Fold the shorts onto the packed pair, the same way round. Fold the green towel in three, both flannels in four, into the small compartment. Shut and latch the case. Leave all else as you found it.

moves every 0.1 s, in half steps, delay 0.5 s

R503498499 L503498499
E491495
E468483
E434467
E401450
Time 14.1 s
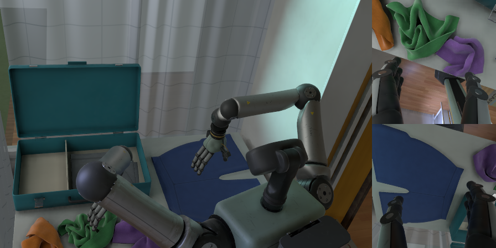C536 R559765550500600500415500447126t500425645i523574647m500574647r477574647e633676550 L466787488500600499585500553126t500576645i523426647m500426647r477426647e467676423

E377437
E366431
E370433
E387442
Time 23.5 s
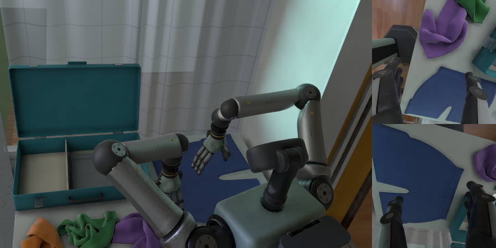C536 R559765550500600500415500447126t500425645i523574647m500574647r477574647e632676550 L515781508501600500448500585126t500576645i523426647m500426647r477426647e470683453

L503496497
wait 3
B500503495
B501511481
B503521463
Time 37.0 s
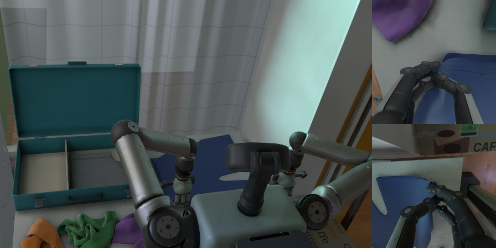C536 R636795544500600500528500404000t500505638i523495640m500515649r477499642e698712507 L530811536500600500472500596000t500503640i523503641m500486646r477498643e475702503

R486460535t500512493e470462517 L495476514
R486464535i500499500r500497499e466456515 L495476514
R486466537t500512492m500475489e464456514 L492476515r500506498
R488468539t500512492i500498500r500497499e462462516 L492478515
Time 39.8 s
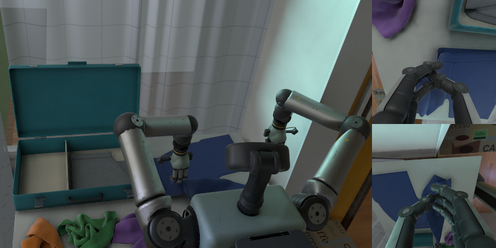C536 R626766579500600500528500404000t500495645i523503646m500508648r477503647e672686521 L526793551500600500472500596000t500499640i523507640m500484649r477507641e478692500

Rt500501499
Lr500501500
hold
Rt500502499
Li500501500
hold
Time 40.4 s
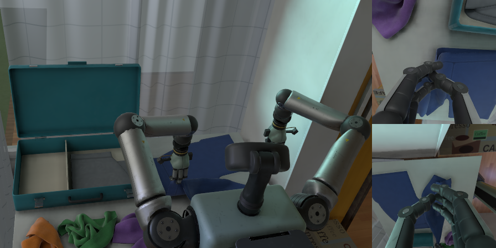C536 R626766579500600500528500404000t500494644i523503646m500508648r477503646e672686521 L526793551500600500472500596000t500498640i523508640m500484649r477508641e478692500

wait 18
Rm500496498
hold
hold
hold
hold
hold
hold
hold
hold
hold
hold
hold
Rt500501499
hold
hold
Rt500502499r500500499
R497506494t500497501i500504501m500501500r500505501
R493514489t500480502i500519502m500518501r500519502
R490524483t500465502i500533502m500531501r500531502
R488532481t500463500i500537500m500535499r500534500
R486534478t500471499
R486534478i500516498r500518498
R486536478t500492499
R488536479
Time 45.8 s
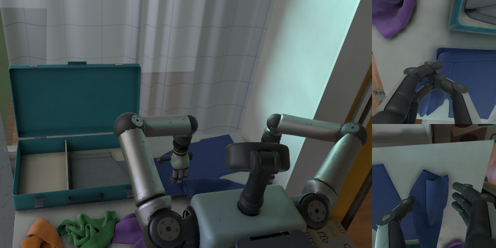C536 R617792566500600500528500404076t500452645i523545647m500546647r477546647e674696525 L526793551500600500472500596000t500498640i523508640m500484649r477508641e478692500

R488530481e497532514
R490528481
R491520485
R493514489
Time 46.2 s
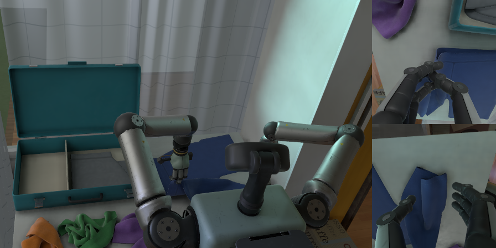C536 R615800562500600500528500404076t500452645i523545647m500546647r477546647e674700527 L526793551500600500472500596000t500498640i523508640m500484649r477508641e478692500

R497506494
hold
hold
R492498501506500501500
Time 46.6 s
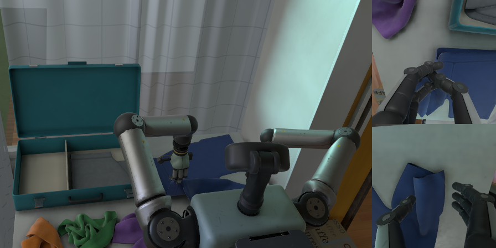C536 R612808558500600500528500404076t500452645i523545647m500546647r477546647e673705529 L526793552500600500472500596000t500498640i523508640m500484649r477508641e478692500

R483498504514500503500
R477500506519500506500e504514500
R475500509523500506500e510524501
R477500508527500507500
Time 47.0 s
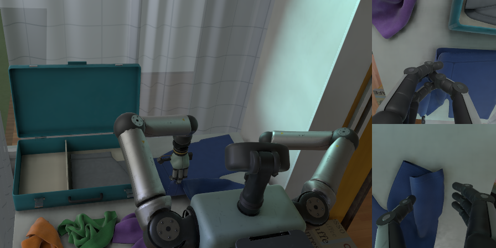C536 R612810557500600500528500404076t500452645i523545647m500546647r477546647e673706530 L526793551500600500472500596000t500498640i523508640m500484649r477508641e478692500

R479498506527500507500
R481500504527500507500
R484502502525500507500
R490502499523500506500e515522495
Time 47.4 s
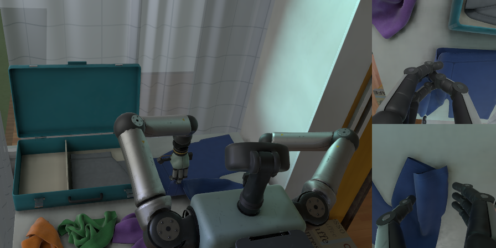C536 R609810558498600508528509404076t500452645i523545647m500546647r477546647e674707530 L526793551500600500472500596000t500498640i523508640m500484649r477508641e478692500

R496504498519500506500e519534494
R498516498512500503500
R498526498
R500526498
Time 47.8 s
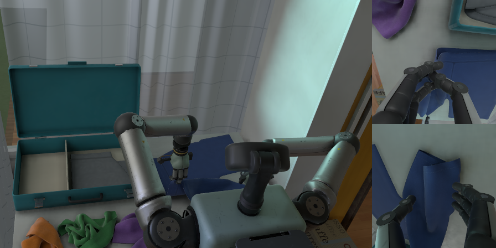C536 R604810561493596528527529408076t500452645i523545647m500546647r477546647e675710530 L526793551500600500472500596000t500498640i523508640m500484649r477508641e478692500

R500520498
R498510498
hold
hold
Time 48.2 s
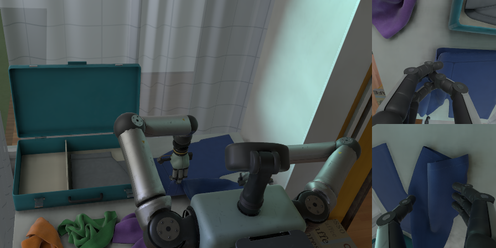C536 R603812561489591540525542413076t500452645i523545647m500546647r477546647e678716529 L526793551500600500472500596000t500498640i523508640m500484649r477508641e478692500

hold
hold
hold
hold
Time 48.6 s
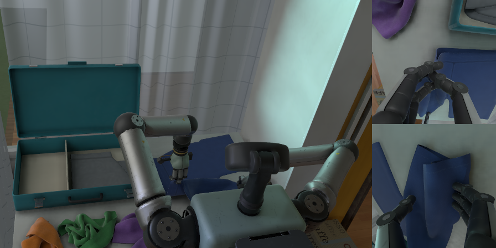C536 R603817561489591541525542413076t500452645i523545647m500546647r477546647e678719530 L526793552500600500472500596000t500498640i523508640m500484649r477508641e478692500

hold
R500500498
R500502498
R498504496
R498504496
R498502498
R498498498
hold
Rm500500499
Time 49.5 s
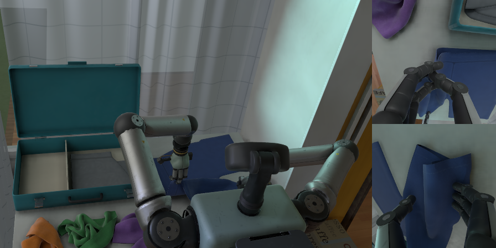C536 R603818561489591541525542413076t500452645i523545647m500546647r477546647e678719529 L526793551500600500472500596000t500498640i523508640m500484649r477508641e478692500

hold
Rr500501500
hold
hold
R502498496502500500500m500500501 L499502494
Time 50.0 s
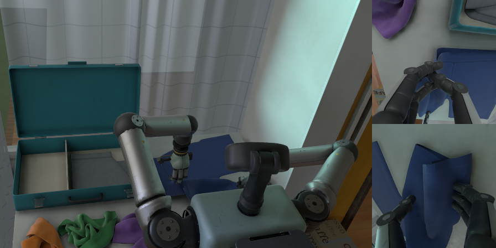C536 R603818561489591540525542413075t500452645i523545647m500545647r477545647e677719530 L526793551500600500472500596000t500498640i523508640m500484649r477508641e478692500

R505500492 L501508490
R507500487 L504514484
R510500483r500502500 L504516480
R514500481500500500500m500501500 L504516482
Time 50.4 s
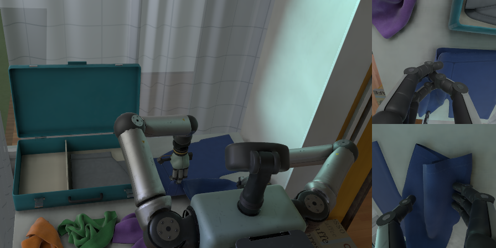C536 R603818561489591540525542413075t500452645i523545647m500545646r477545647e677719530 L526793551500600500472500596000t500498640i523508640m500484649r477508641e478692500

R516500480498500500500 L504514484
R520500480 L504514484
R522500480498500500500 L504512484
R524500478e528518479 L504512484
